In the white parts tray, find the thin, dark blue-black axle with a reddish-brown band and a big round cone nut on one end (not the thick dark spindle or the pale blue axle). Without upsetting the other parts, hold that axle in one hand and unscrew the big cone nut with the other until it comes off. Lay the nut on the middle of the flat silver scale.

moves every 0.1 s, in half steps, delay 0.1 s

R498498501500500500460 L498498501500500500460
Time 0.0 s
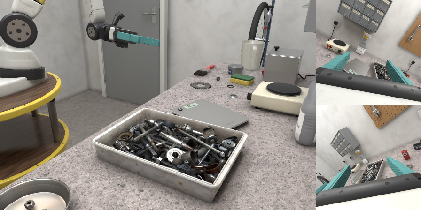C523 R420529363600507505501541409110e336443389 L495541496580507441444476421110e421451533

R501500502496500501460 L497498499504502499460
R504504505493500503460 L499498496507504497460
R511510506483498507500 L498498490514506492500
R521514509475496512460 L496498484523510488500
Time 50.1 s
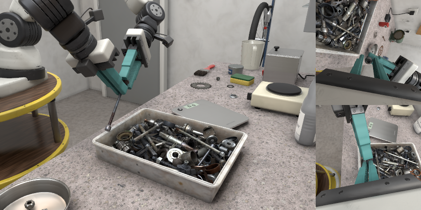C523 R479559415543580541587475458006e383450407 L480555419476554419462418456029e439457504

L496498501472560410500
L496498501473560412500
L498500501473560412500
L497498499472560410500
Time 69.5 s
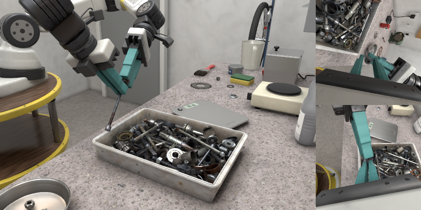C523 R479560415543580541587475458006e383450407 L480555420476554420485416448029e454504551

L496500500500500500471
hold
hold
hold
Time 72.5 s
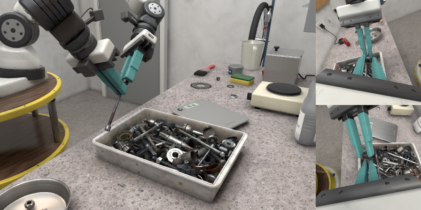C523 R479560415543580541587475458006e383450407 L480555420476554419430548553021e442461515

L497500499528440590500
L497500499527440588500
L496500500527440588500
L496500500528440590500e501498480
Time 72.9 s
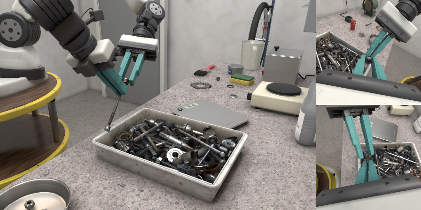C523 R479560415543580541587475458006e383450407 L480555420477554419404473509021e440458508

L497500499528442590500
L497498499527442588500
L497500499527440588500
L496498500527440588500
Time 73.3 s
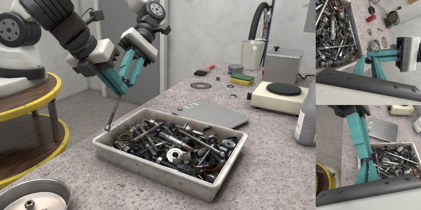C523 R479560415543580541587475458006e383450407 L480555420476554419448423463021e439457503

L497500499528440590500
L497498499526444585510
R498498501 L497500499517464552508
hold
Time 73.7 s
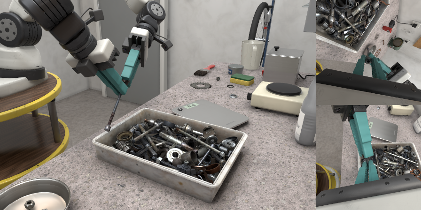C523 R479560415543580541587475458006e383450407 L480555420476554419521422441021e438456500

hold
hold
L498498501500500500500
hold
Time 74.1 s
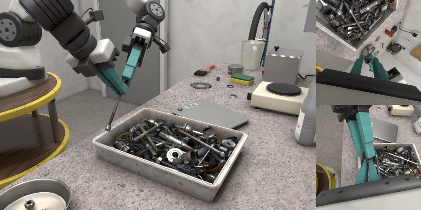C523 R479560415543580542587475458006e383450407 L480555420476554419524423441029e438456500

hold
hold
L496498500489526463500
L496498500476552425500
L498498501473560412500
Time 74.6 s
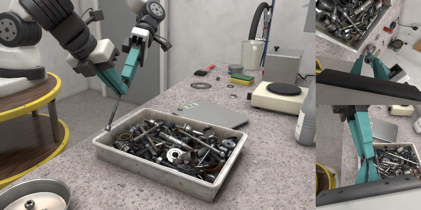C523 R479560415543580542587475458006e383450407 L480555420476554420492416446029e438456501

L498498501472560410500
L497498499472560410500e510510526
L498500501472560410500
L498498501472560410500
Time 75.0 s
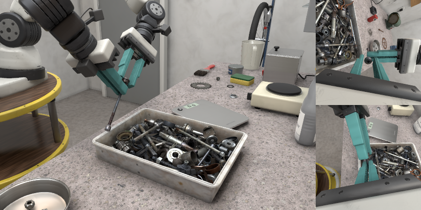C523 R479560415543580541587475458006e383450407 L480555420476554419422440482029e440457506

L496498500473560412500
L497500499473560412500
L498500501473560412500
L498498501472560410500
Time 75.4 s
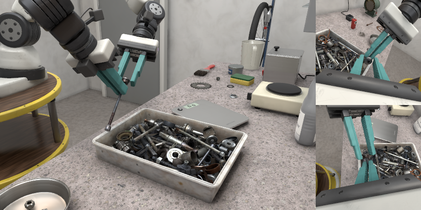C523 R479560415543580541587475458006e383450407 L480555420476554419405502530029e441459511

L498498501472560410500
L496498500473560412500
L497498499473560412500
L497498499472562410500e515522533
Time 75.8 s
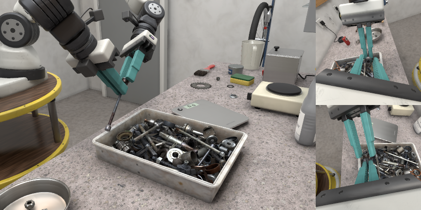C523 R479560415543580542587475458006e383450407 L480555420476554419449564558029e442462517

L498498501472560410500e515524537
L496498501473560412500e514526535
L496498501473560412500
L498498501472560410500
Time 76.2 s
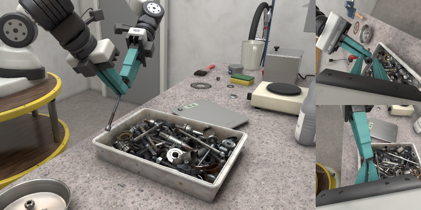C523 R479560415543580541587475458006e383450407 L480555420476554419518584551029e444465523

L497498499472560410500
L497500499473560412500
L497498499473560412500
L498498501472560410500
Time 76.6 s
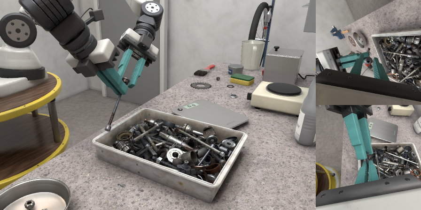C523 R479560415543580541587475458006e383450407 L480555420476554419583555512029e447471531

L496498501472560410500
L496500500473560412500
L497500499473558412500
L497498499473558412500
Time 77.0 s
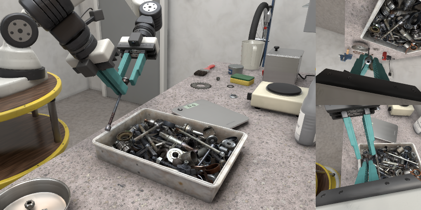C523 R479560415543580541587475458006e383450407 L480555420476554419590480460029e450483542

L496498500473560412500
L497498499473560412500
L497498499472560410500
L497498499472560410500
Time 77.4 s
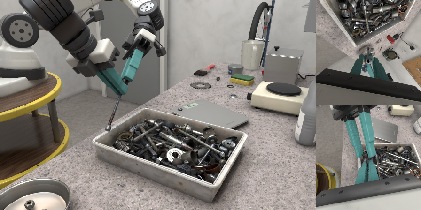C523 R479560415543580541587475458006e383450407 L480555420476554419532426441029e453495548

L496498500475556417500
L498498501483534448500
hold
hold
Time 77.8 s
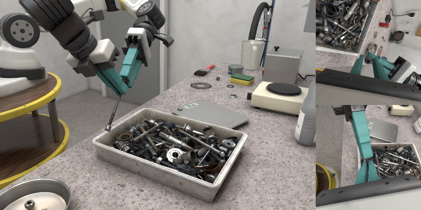C523 R479560415543580541587475458006e383450407 L480555420476554419484416448029e454504551

L495500498500500500471
hold
L497498499
hold
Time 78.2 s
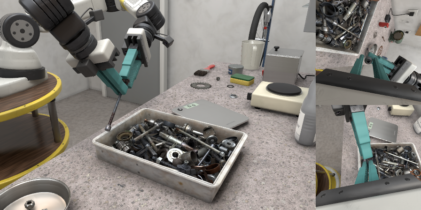C523 R479560415543580541587475458006e383450407 L480555420476554419484416449029e454504551

hold
hold
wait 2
L496498500513474538500
L496498500524450575500
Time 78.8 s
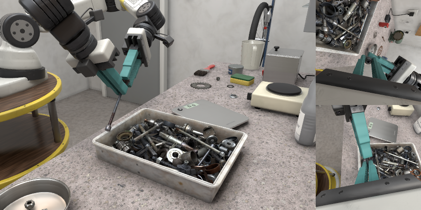C523 R479560415543580541587475458006e383450407 L480555420476554419488416447021e454501551

L496498500527440588500
L497498499527440588500
L498498501529442588500
L497498499530442589500
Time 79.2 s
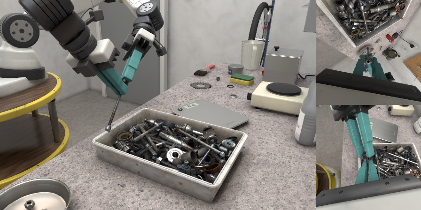C523 R479560415543580542587475458006e383450407 L480555420477554419563445445021e451489546

L497498499530440589500
L496498500527440588500
L496498501527442588500
L498498501527442588500
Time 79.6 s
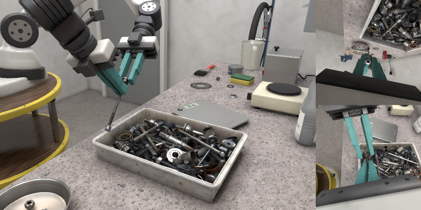C523 R479560415543580541587475458006e383450407 L480555420477554419597511479021e448478538

L497498499527442588500
L497498499527442588500
L496498500528442590500
L497498499528440590500
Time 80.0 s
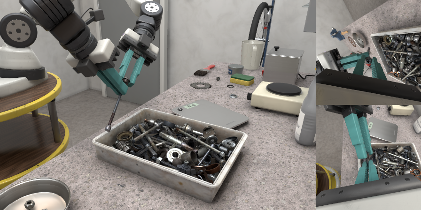C523 R479560415543580541587475458006e383450407 L480555420476554419574564521021e446472532

L497498499527440588500
L498500501527440588500
L498500501527440588500
L497500499529440588500
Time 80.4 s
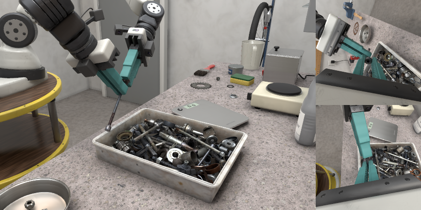C523 R479560415543580541587475458006e383450407 L480555420476554419503584555021e444465523

L497498499529442588500
L497498499527440588500
L498498501527440588500
L496500501528440590500
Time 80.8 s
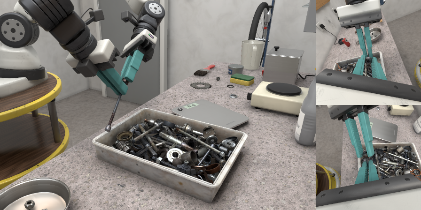C523 R479560415543580541587475458006e383450407 L480555420476554419430548553021e442461515

L498500501528440590500
L498498501527440588500
L497498499529442588500
L496498500528442590500e500498478
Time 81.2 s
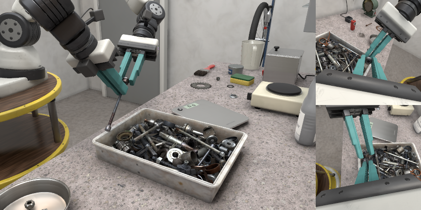C523 R479560415543580541587475458006e383450407 L480555420477554419403481515021e440458509

L497500499528440590500e501500482
L498500501527440588500
L498498501527440588500
L496498501528440590500
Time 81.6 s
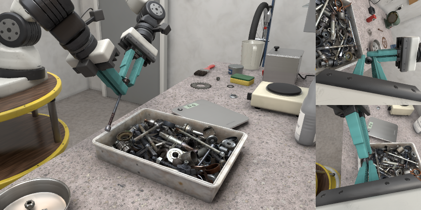C523 R479560415543580541587475458006e383450407 L480555420476554419448423463021e439457504

L496498500528440590500
L497498499525444583510
L497498499517466552508
hold
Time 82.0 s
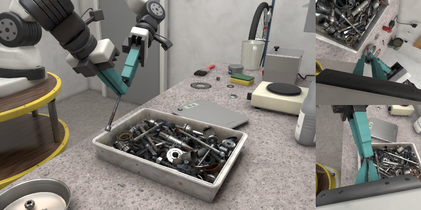C523 R479560415543580541587475458006e383450407 L480555420476554419521422442021e438456500

L498500501501498502500
hold
hold
hold
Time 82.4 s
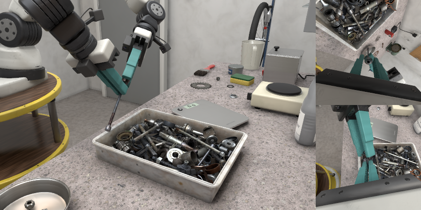C523 R479560415543580541587475458006e383450407 L480555420476554419524423441029e438456500

hold
L496498500489526463500
L496498500476550425500
L498498501473560412500
L498498501472560410500
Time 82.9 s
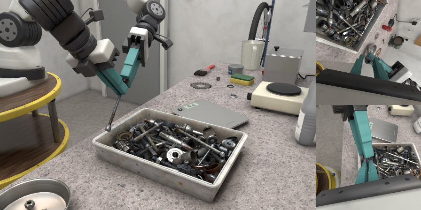C523 R479560415543580542587475458006e383450407 L480555420476554419492416446029e438456502

L497498499472560410500
L498498501472560410500e510510524
L498498501473560412500e510512526
L498500501473560412500
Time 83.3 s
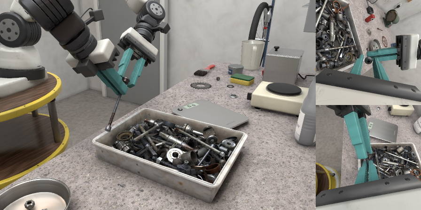C523 R479560415543580542587475458006e383450407 L480555420476554419417446488029e440458508

L497500499472560410500
L497498499472560410500
L496498501472560410500
L498498501473560412500
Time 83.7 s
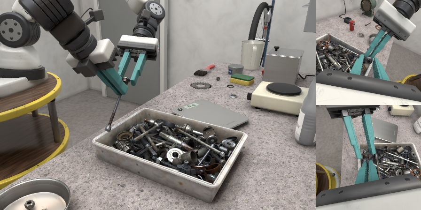C523 R479560415543580542587475458006e383450407 L480555420476554419407511535029e441460513

L496498501473560412500
L497498499472560410500
L497498499472560410500e513522533
L497498499472560410500e514524535
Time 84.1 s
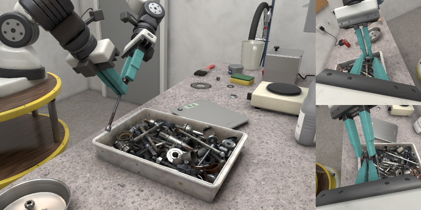C523 R479560415543580542587475458006e383450407 L480555420476554419459570559029e443463519

L496498501473560412500e513526533
L496500501473560412500e515526533
L498498501472560410500e516530534
L497498499472560410500e515532537
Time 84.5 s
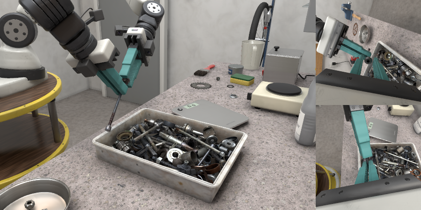C523 R479560415543580541587475458006e383450407 L480555420476554419537582544029e445468527

L497498499475560411500e517536536
L497498499475560411500e516538534
L498498501473560412500e516540534
L496500501471560412500
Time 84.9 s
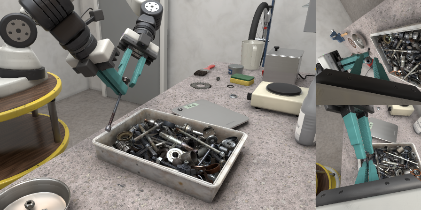C523 R479560415543580541587475458006e383450407 L480555420476555420592540500029e448475536

L497500499472560410500
L497498499472560410500
L496498500473560412500
L496498500473558412500
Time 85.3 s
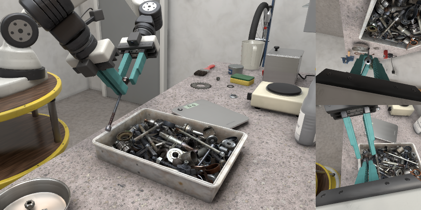C523 R479560415543580541587475458006e383450407 L480555420476554420585471455029e451486544

L497498499473558412500
L497498499473560412500
L498498501473560412500
L496498500475556417500
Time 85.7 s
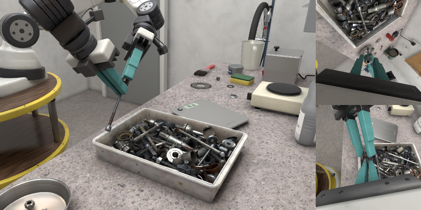C523 R479560415543580541587475458006e383450407 L480555420476554419522422441029e453499550

L497500499483534448500
hold
L497498499499502498500
L496498500500500500471
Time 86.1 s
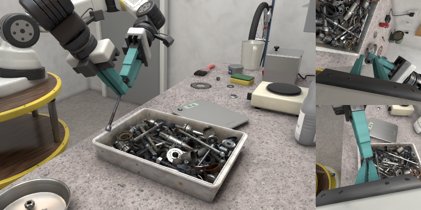C523 R479560415543580541587475458006e383450407 L480555420476554419485416448029e454504551

hold
hold
hold
hold
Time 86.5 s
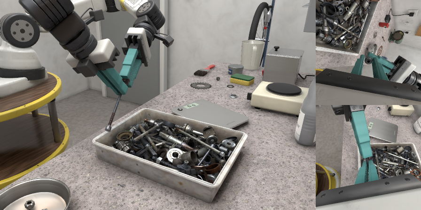C523 R479560415543580541587475458006e383450407 L480555420476554419485416448022e454504552

hold
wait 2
L497498499512476536500
L497498499524450575500
L497498499527440588500
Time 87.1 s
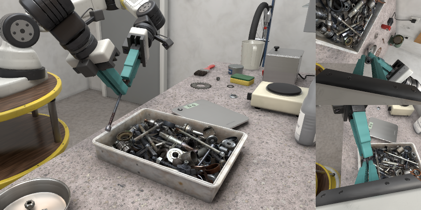C523 R479560415543580541587475458006e383450407 L480555420476554419507418443021e454502551

L496498501529440588500
L496498501529442588500
L497498499527442588500
L497498499528440590500
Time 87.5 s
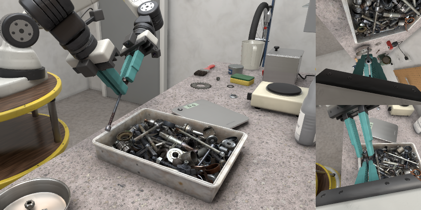C523 R479560415543580542587475458006e383450407 L480555420476553419583467454021e451487544

L497498499530440589500
L496498500529442588500
L496498500527442588500
L496498501527442588500
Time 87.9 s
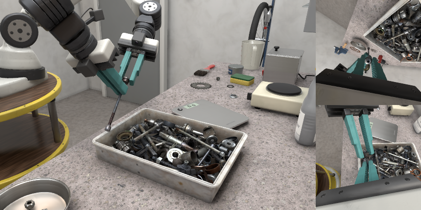C523 R479560415543580541587475458006e383450407 L480555420477554419593536497021e448476536

L498498501527442588500
L497498499528440590500
L497498499528440590500
L497498499527442588500
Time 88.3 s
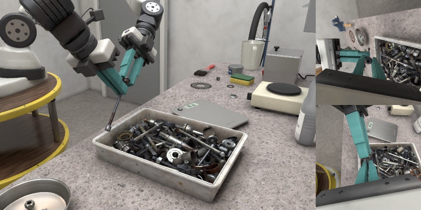C523 R479560415543580541587475458006e383450407 L480555420476554419551578537021e446469530

L497498499527440588500
L498500501527440588500
L496500501527440588500
L498498501527440588500
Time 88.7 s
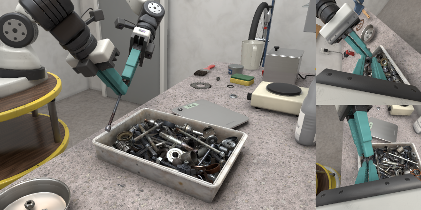C523 R479560415543580541587475458006e383450407 L480555420476554419463572559021e443463519

L497498499527440588500
L497498499529440588500
L496500501528442590500
L496500501528442590500
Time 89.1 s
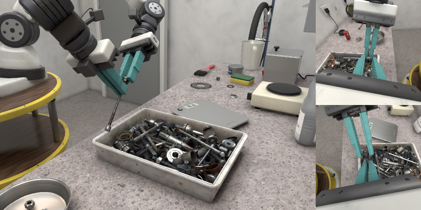C523 R479560415543580541587475458006e383450407 L480554420477554419413525542021e441460514

L498500501527440588500
L497498499529440588500
L497498499528440590500
L497498499528440590500
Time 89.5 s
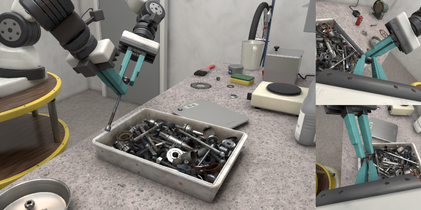C523 R479560415543580541587475458006e383450407 L480555420477554419414449491021e439457507

L498498501527440588500e501500482
L496498501527442588500e502500484
L496498501527440588500e501500480
L497498499528440590500
